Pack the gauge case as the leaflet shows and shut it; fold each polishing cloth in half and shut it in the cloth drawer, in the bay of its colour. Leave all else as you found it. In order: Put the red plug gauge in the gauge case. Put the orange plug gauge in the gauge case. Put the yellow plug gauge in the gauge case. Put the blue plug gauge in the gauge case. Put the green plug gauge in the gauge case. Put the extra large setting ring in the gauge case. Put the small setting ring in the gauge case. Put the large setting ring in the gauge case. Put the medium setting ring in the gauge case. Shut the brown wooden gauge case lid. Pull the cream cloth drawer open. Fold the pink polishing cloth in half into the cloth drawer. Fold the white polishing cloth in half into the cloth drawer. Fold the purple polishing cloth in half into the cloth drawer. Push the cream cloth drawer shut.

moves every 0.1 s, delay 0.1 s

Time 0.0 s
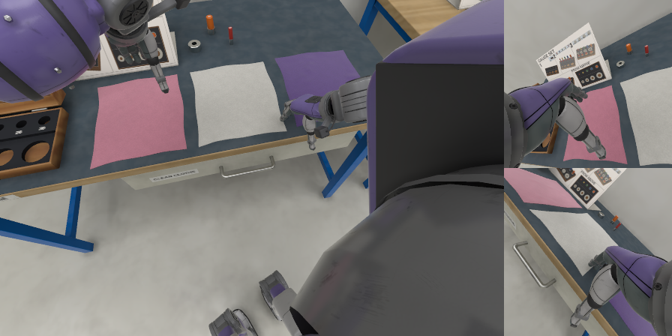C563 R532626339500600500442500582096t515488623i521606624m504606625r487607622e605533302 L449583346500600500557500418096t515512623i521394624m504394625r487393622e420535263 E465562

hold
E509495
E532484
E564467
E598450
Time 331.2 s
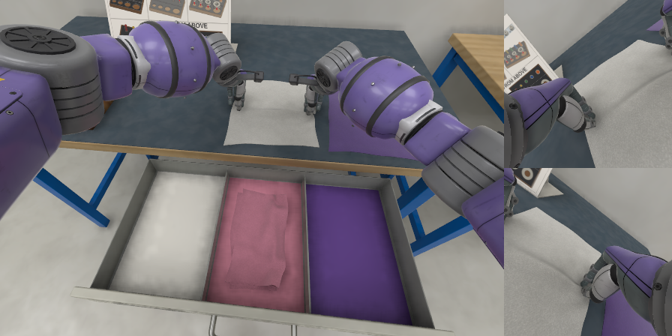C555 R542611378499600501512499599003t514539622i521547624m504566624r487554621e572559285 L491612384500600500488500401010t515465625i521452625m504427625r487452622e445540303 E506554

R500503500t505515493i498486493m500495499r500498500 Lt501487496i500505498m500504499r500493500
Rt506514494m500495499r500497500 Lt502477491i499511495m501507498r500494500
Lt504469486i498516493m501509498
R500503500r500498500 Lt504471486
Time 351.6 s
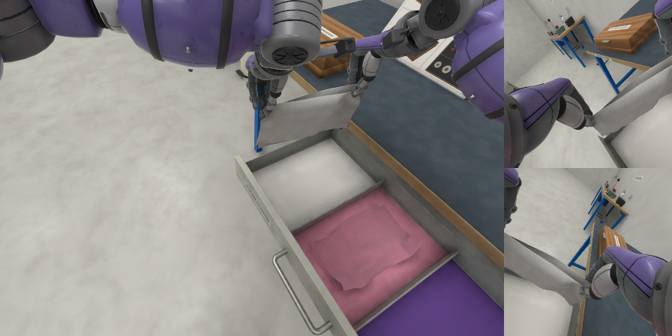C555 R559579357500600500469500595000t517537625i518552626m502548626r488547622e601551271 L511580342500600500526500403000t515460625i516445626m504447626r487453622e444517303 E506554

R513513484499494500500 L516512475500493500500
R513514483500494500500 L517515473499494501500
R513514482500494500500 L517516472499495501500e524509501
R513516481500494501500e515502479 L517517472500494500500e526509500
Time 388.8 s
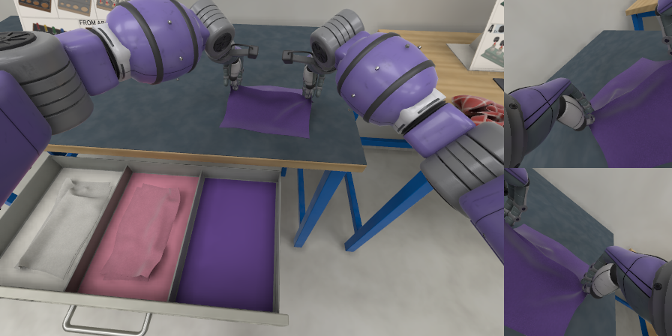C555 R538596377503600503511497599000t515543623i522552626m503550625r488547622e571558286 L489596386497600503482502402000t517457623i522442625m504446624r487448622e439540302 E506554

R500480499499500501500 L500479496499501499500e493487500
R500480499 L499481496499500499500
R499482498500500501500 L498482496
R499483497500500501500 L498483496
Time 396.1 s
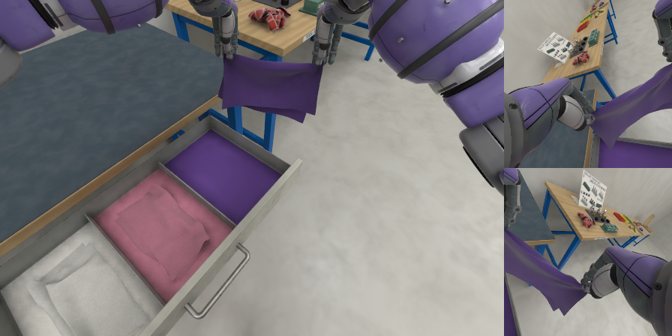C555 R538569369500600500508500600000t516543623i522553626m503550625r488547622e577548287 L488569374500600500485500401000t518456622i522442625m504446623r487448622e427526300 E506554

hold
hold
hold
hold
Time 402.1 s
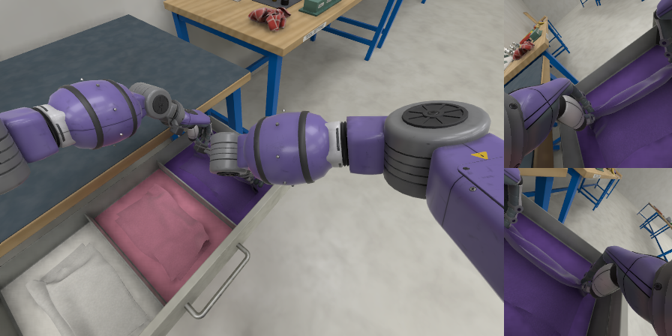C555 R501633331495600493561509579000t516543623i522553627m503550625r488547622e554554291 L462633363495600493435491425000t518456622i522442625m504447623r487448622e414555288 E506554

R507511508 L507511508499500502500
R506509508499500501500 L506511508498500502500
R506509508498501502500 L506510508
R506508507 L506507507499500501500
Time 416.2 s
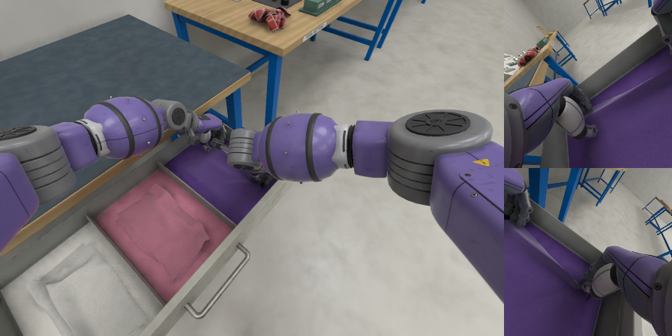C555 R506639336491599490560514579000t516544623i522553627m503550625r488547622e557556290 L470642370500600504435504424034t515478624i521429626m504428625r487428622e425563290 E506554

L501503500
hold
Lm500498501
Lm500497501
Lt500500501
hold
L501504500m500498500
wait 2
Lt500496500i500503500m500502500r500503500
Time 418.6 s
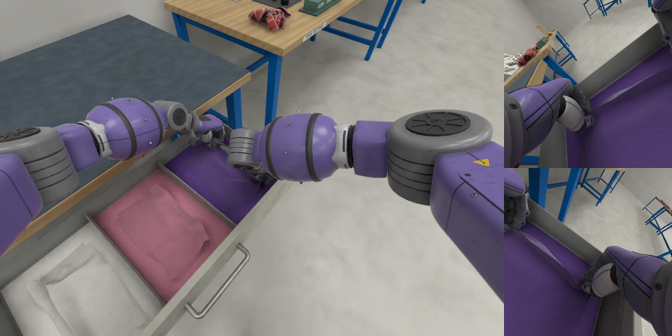C555 R506639337491599490560514579000t516544623i522553627m503550625r488547622e556556290 L471642370500600504435504424002t516459622i521443624m504440624r487443622e426563290 E506554

Lt500498500r500502500
Lt500500501i500502500m500501500
Lt500502501i500501500
hold
Lt500502500r500501500
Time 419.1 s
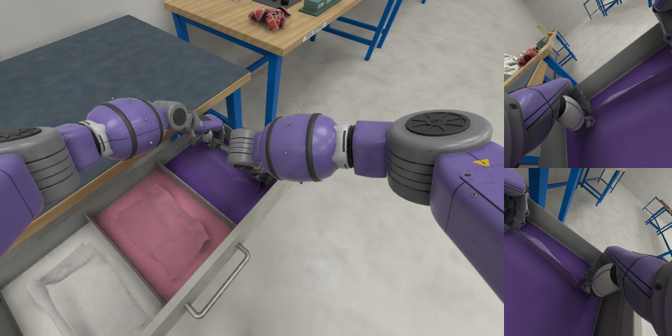C555 R506639336491599490560514579000t516544623i522553627m503550625r488547622e556556290 L471642371501600504435504424004t515461623i521443625m504441625r487446622e426564291 E506554

Lt500503501i500500501
hold
Lt500503501i500499500
Li500499500
Lt500500501i500500499m500501500r500501500
L499502499500501501500t501493498i500505499m500503500
L499502499500501502500t502484494i499509497m500506498
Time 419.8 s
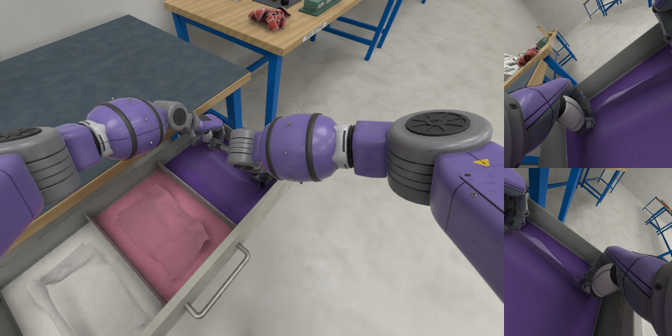C555 R506639336491599490560514579000t516544623i522553627m503550625r488547622e556556290 L471642371501600504435504424005t515462623i521444625m504441625r487447622e426564291 E506554

Lt503479490i499513495m501507497
Lt502479491i499513495m501507497
hold
Lr500501500
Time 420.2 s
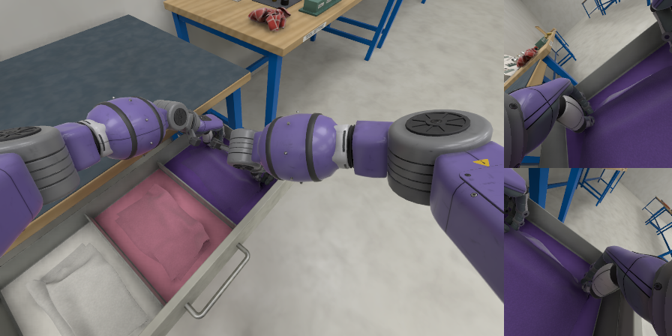C555 R506639337491599490560514579000t516544623i522553627m503550625r488547622e556556290 L471642370499600505435503424001t515460623i521445625m505443624r487447622e426563291 E506554

Lt502479491m500507498
Li499513495
Lt503478490m500507497r500501500
Li499514495m500507497
hold
Li500514494
L499501500t503477490m500507497r500501500
R500497500500501499500 L499498499
R499494500 L498494498
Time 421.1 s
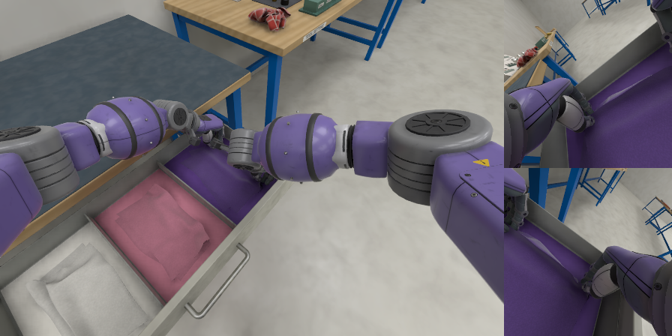C555 R507639336491599490560513579000t516544623i522553627m503550625r488547622e556556290 L470642370499600504435503424001t515460623i521445625m504444625r487449622e426563291 E506554

R498493499501500499500 L498490499501500500500m501507497
R499493499502500498500 L499489499
R500493499502500498500 L499489499
R499493499 L498489499
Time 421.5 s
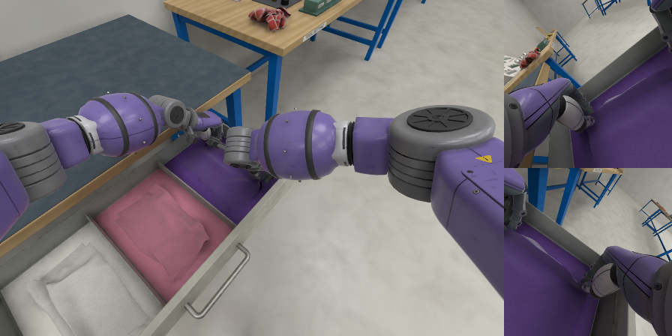C555 R506636336494599492561510579000t516544623i522553627m503550625r488547622e556555290 L470638370499600505435503424001t516460623i521445625m504444625r487450622e423561290 E506554

R499492499501500499500 L497489498499500499500
R498491498502500498500 L498489498
R498490497502500498500 L497489498498500500500
R498490497502500498500 L497489498497500500500
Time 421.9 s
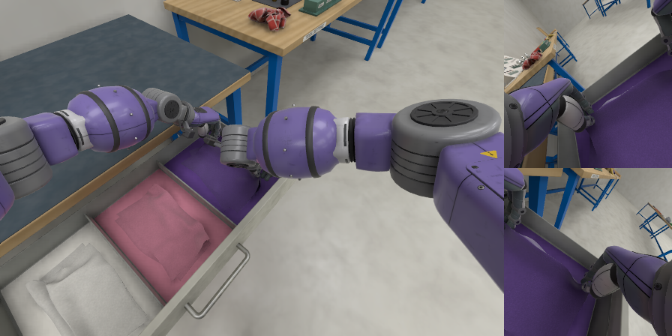C555 R506632336496600494561507579000t516543623i522553627m503550625r488547622e556553291 L469633369499600504435503424001t516460623i521445625m504444625r487450622e419559290 E506554

R497490497 L498489498497500500500
R497491497501500499500 L498489498497500500500
R498494498501500499500 L498493498
hold
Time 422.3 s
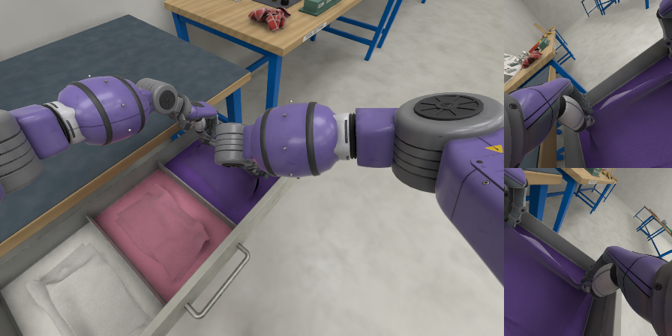C555 R505628334497600496561504579000t516543623i522553627m503550625r488547622e556551292 L468629368500600500435500424001t516460623i521445625m504444625r487450622e417556290 E506554

hold
R500500500
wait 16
R499496498e499495502 L499496498
R498491496501500500500e501493502 L497491495
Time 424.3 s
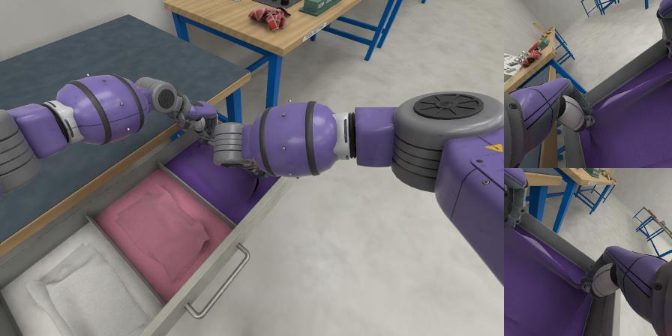C555 R505628334498600497561504579000t516543623i522553627m503550625r488547622e556551292 L468628368499600500435500424001t516460623i521445625m504444625r487450622e417556290 E506554

R496484494e501490503 L494484491500499500500
R495478492501499499500 L491478488500498499500
R494476490501498499500 L490475486500498499500e477483490
R493474490501497499500 L490473484500497500500
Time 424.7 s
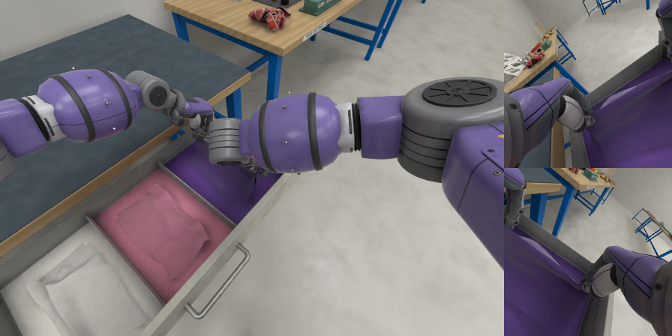C555 R503621332498600498561503580000t516543623i522553627m503550625r488547622e557547293 L465622364500600500436500423001t516460623i521445625m504444625r487450622e410552287 E506554

R493476490501497499500 L490476484500497500500
R493479489501497499500 L488479485500497499500
R492481489501498499500 L487482485500498499500
R491483490501498499500 L487484485500498499500
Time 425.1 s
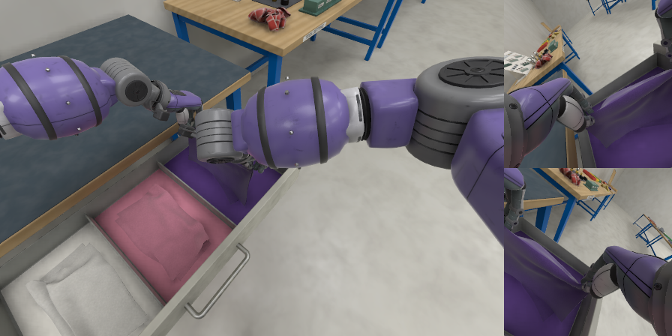C555 R500611327499600500557500582000t516543623i522553627m503550625r488547622e557542294 L461612357500600501439501420001t516460623i521445625m504444625r487450622e401546281 E506554

R490485490501497499500 L487485484500497499500
R490486490501497499500e493490502 L486485483500497500500
R490487490501497499500 L487486483501497500500
R491488490501496499500 L487488484501496499500
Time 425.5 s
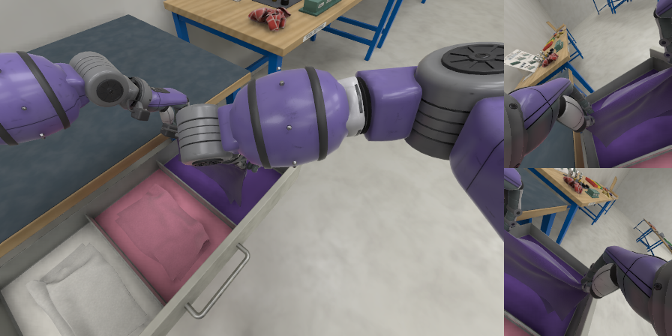C555 R496604323501600502554498584000t516543623i522553627m503550625r488547622e555538294 L455605350501600502443502418001t515460623i521445625m504444625r487450622e393542274 E506554

R492491491500496499500 L488492485500496499500
R494495494500496500500 L490495488500496499500
R495499496500496500500 L491498489499496500500
R496502496500496500500 L493502490499496501500
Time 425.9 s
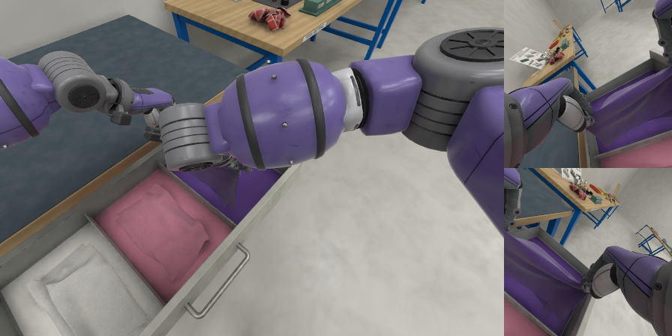C555 R493600319501600503549497587000t516543623i522553626m503550625r488547622e553536295 L450601344502600503448504415001t515460623i521445625m504444625r487450622e387540267 E506554

R497504496499496500500 L494505492499497501500
R498506498498497501500 L495507494499497500500
R500509500499498501500 L498509496498498500500
R501512502499499501500 L500511498498498501500
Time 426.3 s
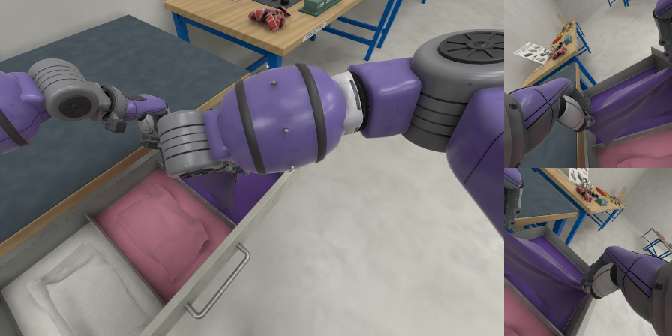C555 R491602318501600502544498590000t516544623i522553626m503550625r488547622e553537295 L447602341501600502452503412001t515460623i521445625m504444625r487450622e386539264 E506554

R501514503499499501500 L501513500
R502515503499499500500 L500515501499499501500
R502515503499499501500 L500516501
R502514503499499501500e503504499 L501515502499499501500
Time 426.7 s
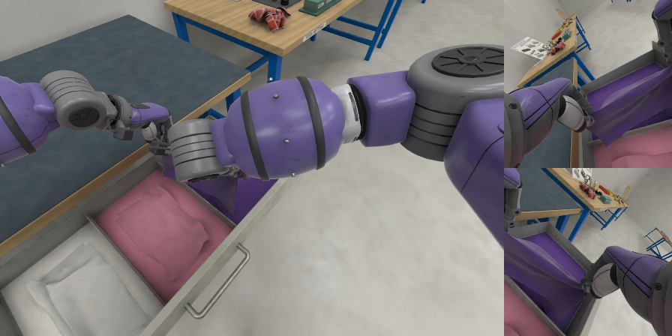C555 R492608319500600500542500591000t516544623i522553626m503550625r488547622e554540294 L447608340500600500454500411001t515460623i521445625m504444625r487450622e387541265 E506554

R503515503498499501500e502502500 L502514502498499501500
R503514504498498501500e503505499 L503513501498499501500e505502508
R504513505498498501500 L503513501498498501500
R504512505498498501500 L502511503498498501500
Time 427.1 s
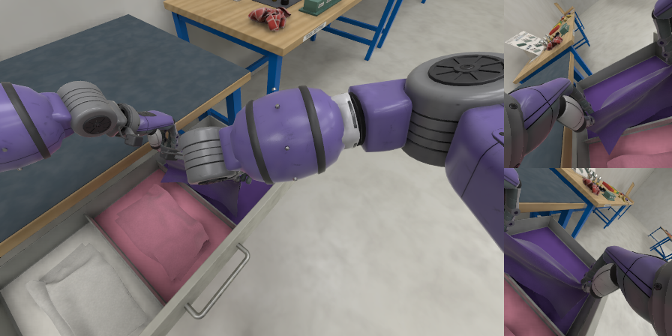C555 R493614320499600497540503591000t516544623i522553626m503550625r488547622e555542294 L448614340499600497455497411001t515460623i521445625m504444625r487450622e389543268 E506554

R505513505498498501500 L502512503498498501500
R505511505498499501500 L503511504498499501500
R504510506498500501500 L505511505
R504509506499501501500 L506510507499501501500
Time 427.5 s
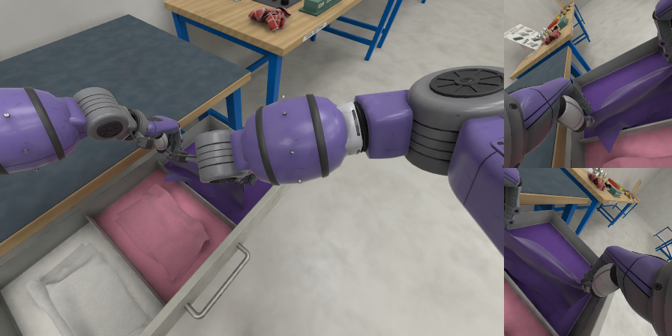C555 R495619322497600494538506592000t516544623i522553626m503550625r488547622e557545293 L449619342498600494458494410001t515460623i521445625m504444625r487450622e391545271 E506554

R504509505499502501500 L506510508499502501500
R505508505499503500500 L507509510500503500500
R505509505500503500500 L508509511500503500500
R505509505500503500500 L509509511500503501500
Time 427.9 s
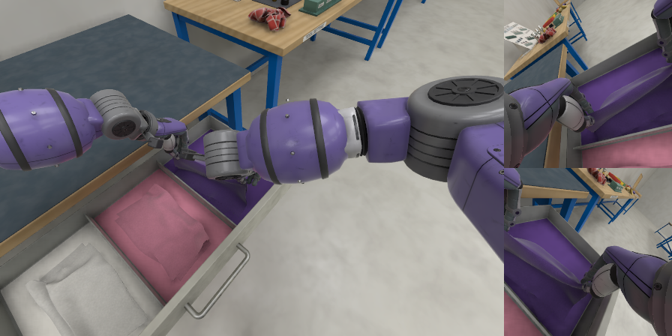C555 R496623324496600492540509591000t516544623i522553626m503550625r488547622e558547292 L452624345497600493455492411001t515460623i521445625m504444625r487450622e395548275 E506554

R507511506500504500500 L510510512500504501500
R508512508499504501500e500504499 L510512513499504500500
R508513509499504501500 L511513515499504500500
R509513509500504500500 L512514516500504500500
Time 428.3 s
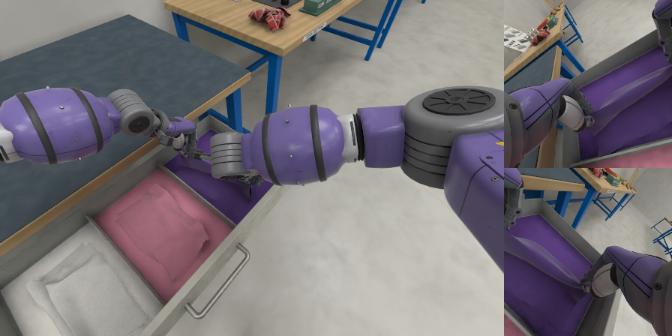C555 R499628327496600492545509589000t516544623i522553627m503550625r488547622e558550292 L455628351496600492450491414001t515460623i521445625m504444625r487450622e401551280 E506554

R509513508500504500500 L511512515500504501500
R508512509499504501500 L511510514500503501500
R507510508499503501500 L511509513500503501500
R507508507500503500500 L509509511499503500500
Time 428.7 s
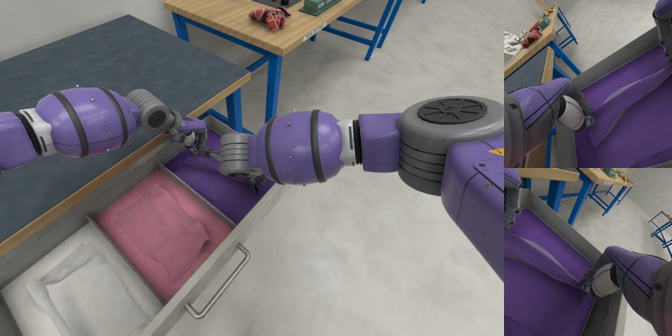C555 R503633331494599491550511586000t516544623i522553627m503550625r488547622e558553291 L460633357494599491446490417001t515460623i521445625m504444625r487450622e410554286 E506554

R506508507500503500500 L508508510499502500500
R506508507499502501500 L508507511499502501500
R506507507499502501500 L508507511500502501500
R506506507499502501500 L508506510500502501500
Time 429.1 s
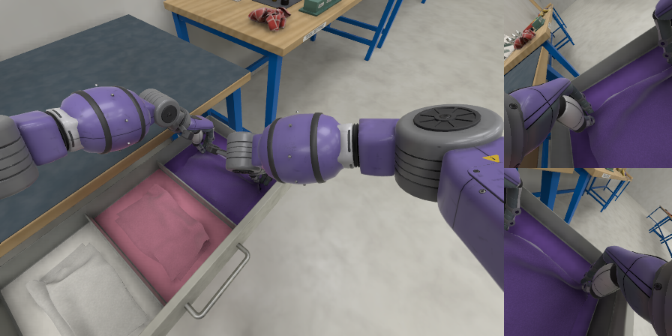C555 R505637334493599490553512584000t516544623i522553627m503550625r488547622e558555290 L464637362493599490443488419001t515460623i521445625m504444625r487450622e417557289 E506554

R505505507 L506506509499502501500
R505504506499501500500 L505504508
L503503504
R500501501
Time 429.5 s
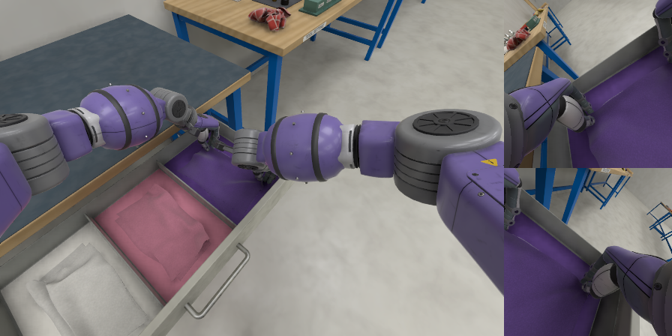C555 R508639337492599489555514582000t516544623i522553627m503550625r488547622e558556290 L467639366492599489441487421001t515460623i521445625m504444625r487450622e425559292 E506554

R500500500 L500500500
hold
hold
hold
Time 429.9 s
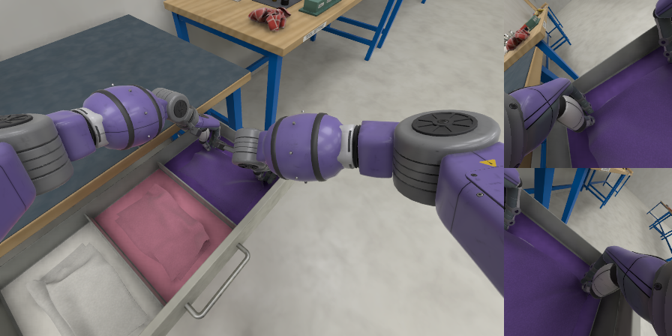C555 R508639337492599489555514582000t516544623i522553627m503550625r488547622e558556290 L467640366492599489441487421001t515460623i521445625m504444625r487450622e425559292 E506554

R500500501501500500500t502516493i498486494m501496498r500502501 L501499501501501499500t502482492i499511495m500505497r500497500
R501499501502500499500t500500499i499503500m501507500r500508500 L501499502502501498500t501497498i500499499m500496500r500489501
R501499501504500497500t499483501i499514499m501515500r499520502 L501499502503500498500t500513500i500486500m500486500r500484500
R501498502505501497500t499477502i500517499m500519501r500520500e495497502 L502499502504500497500t500519501i500484500m500486500r500481500
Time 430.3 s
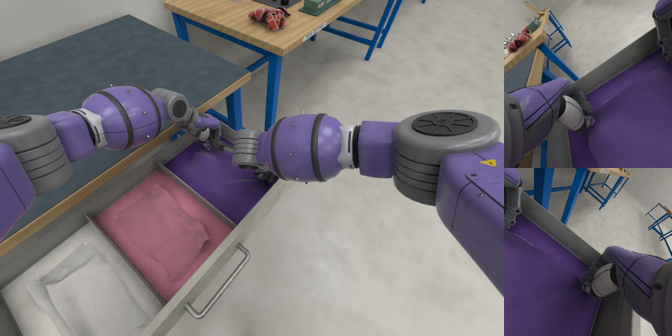C555 R508639338493599491556511582000t516543622i521557627m504554625r488552622e558556290 L467639367494599491440489421003t516460623i521443625m504441625r487443622e425560292 E506554

R501498502505500497500t499478502i500516499m500515501 L502499501504500497500t499520502i500485501m500488501r500488499
R501498502504500497500t500490500i500508499m500509500r501508499 L501499501504500497500t499510501i500493500r500493500
R501499501504500497500t500497500i500502500 L501499501504500497500t500503500i500498500m500498500
R502499502503500498500m500503500 L501498501503500497500e495498499
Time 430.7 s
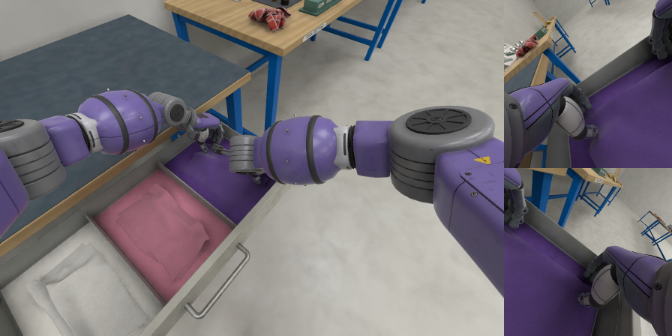C555 R509638339498600498556503583035t515521624i521573625m504570625r488571622e557555290 L468639368498600497440497420037t515480624i521427625m504427626r487428622e423560291 E506554

Lt500499500
Rm500503500
Rm500504500
R501499501
R501498501500500500500 L500499500
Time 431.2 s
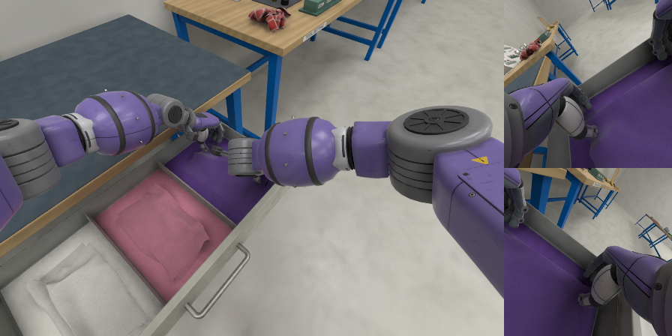C555 R509638339499600500556500583036t515521624i521572626m504571625r488572622e556555290 L469638368500600499440500420036t515479624i521427625m504428625r487427622e421560290 E506554

R501496501 L500496500
R500493500 L500493500
R499490499 L500491499
R498489499m500499500 L499488499
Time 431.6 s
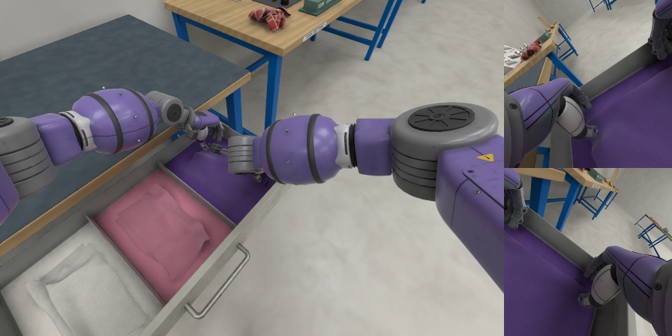C555 R509636339499600500556500583038t515521624i521572626m504574625r488572622e557554290 L469636368500600499440500420036t515479624i521427625m504428625r487427622e420559290 E506554

R499488499 L498487500
R499492499m500498500 L499491500
hold
hold
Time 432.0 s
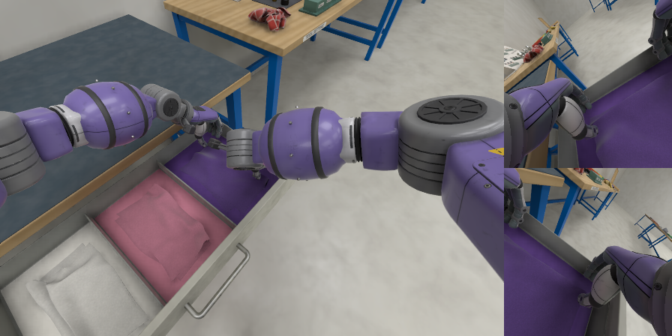C555 R509632339499600500556500583037t515521624i521572626m504573625r488572622e558552291 L468632367500600499440500420036t515479624i521427625m504428625r487427622e418557290 E506554

hold
R499500498t500503500i500498500r500499500 L499500498501501500500i500501500
R497501496500501499500t501507499i500495499m500499500 L497500496
R494501492t500501500i500499500 L494500492
R491501488500501499500i500501500e492499501 L492500489501501500500
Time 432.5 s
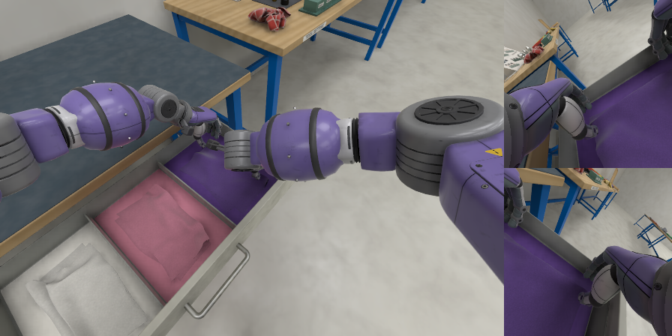C555 R508632337500600500557500582031t515525624i521569625m504572625r488572622e558552291 L467632366500600500439500421036t515479624i521428625m504428625r487427622e417556289 E506554

R488500486500501499500 L489500486501502500500
R487499485500501498500 L487501484501503501500
R487500484500501498500 L486500483
R486500483499501498500 L486500483501502500500
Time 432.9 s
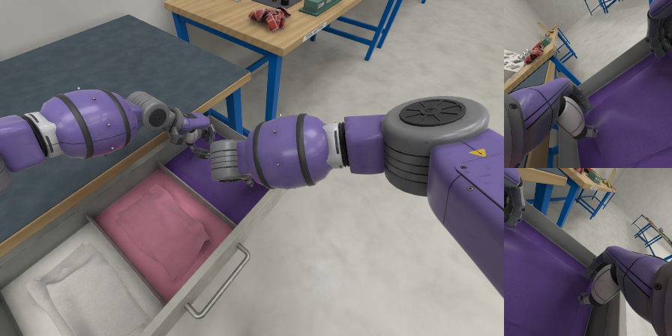C555 R503632331502600500558499581034t515523624i521571625m504571625r488572622e554553291 L463632360499600502437501423036t515479624i521428625m504428625r487427622e410556285 E506554

R487500483499501498500 L487500485501502500500
R488500484500501498500 L487501486501502500500
R489502486500501498500 L488503487501502500500
R490506487 L490505489501502500500
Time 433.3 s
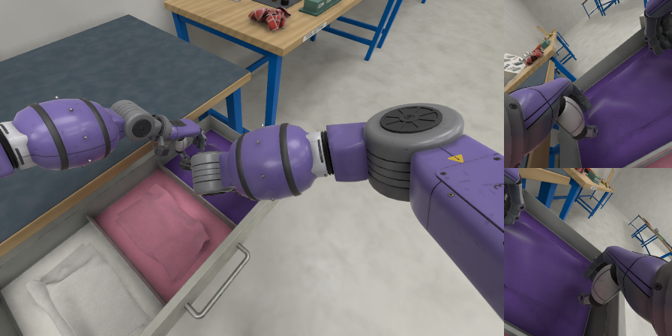C555 R498632324505600500559497581034t515523624i521571625m504571625r488572622e549555291 L457632354499600504435503424035t515479624i521428625m504428625r487427622e402554280 E506554

R494511491e495516494 L493510492
R496515494e497522491 L495514494
R499516497e498522490 L497516497
R499516499500500500500e498520490 L498515498
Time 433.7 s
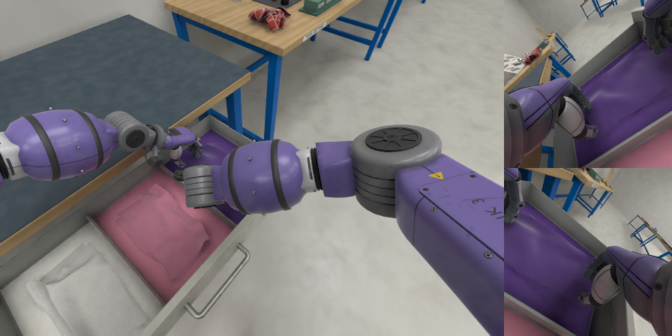C555 R495637320506600499559497580034t515523624i521571625m504571625r488572622e546561288 L454637350499600505434503425035t515479624i521428625m504428625r487427622e400555277 E506554

R500512500e499516492 L500511499
R500507499e500510495 L500507499
R500503500e500505497
R500501500 L500501500
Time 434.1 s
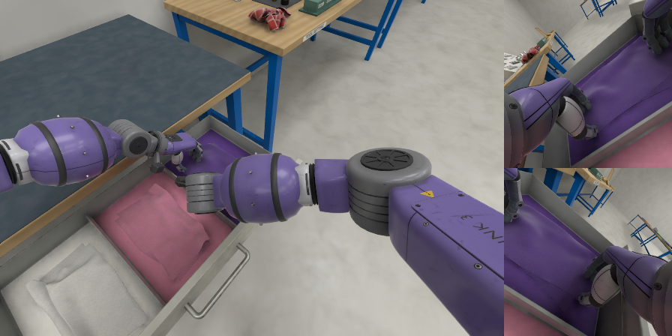C555 R495641320506600499560497580034t515523624i521571625m504571625r488572622e546567285 L454641350499600505433503425035t515479624i521428625m504428625r487427622e401558277 E506554

hold
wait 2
R500501500 L500501500
R500502500 L500502500
R500503500 L500503500
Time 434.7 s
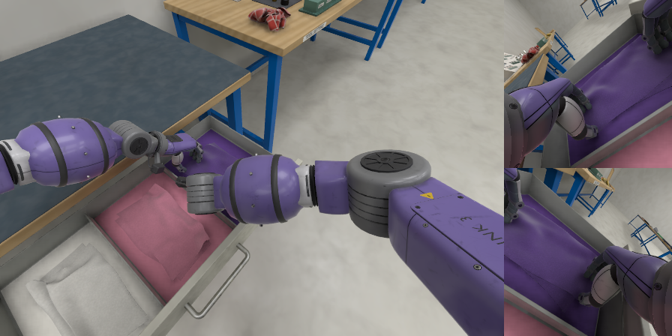C555 R495642320506600499560497580034t515523624i521571625m504571625r488572622e546568284 L454642350499600505433503425035t515479624i521428625m504428625r487427622e401558277 E506554

R500503500 L500503500
L500504500
hold
Lt500499500
Rt501499500 Lm500501500
Lm500501501
L500503500
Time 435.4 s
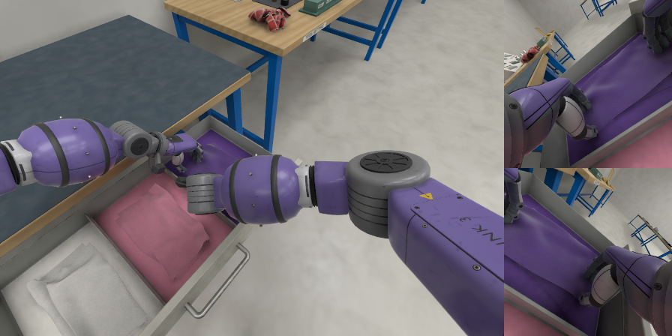C555 R495642321505600499559497580034t515523624i521571625m504571625r488572622e546568285 L454642350499600505434503425035t515479624i521428625m504429625r487427622e402558277 E506554

R500503500 Li499499501
Rt501498501
Lm501499500
Ri500501500 Lt500498500i500503500m500503500r500503500
Lt500493501i501507500m500506500r500506500
Lt500496500
